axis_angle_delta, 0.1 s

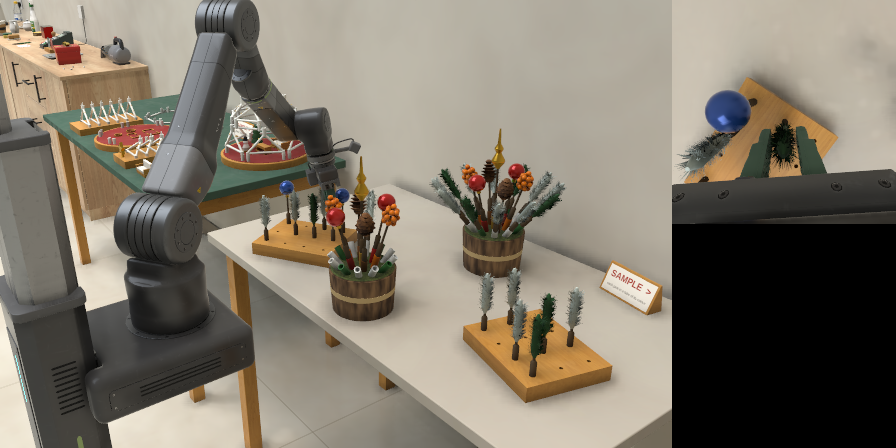R 592 229 125, 16 -7 -98, -37 -93 0, 26. Base. Camera -312 -1103 756, 52 76 -39, 82 -57 -3

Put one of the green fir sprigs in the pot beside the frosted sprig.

position: 0.4 -0.8 3.5; rotation: 0.07 0.87 0.48 1.6; gripper: 2.3
base: 0.0 0.0 0.0
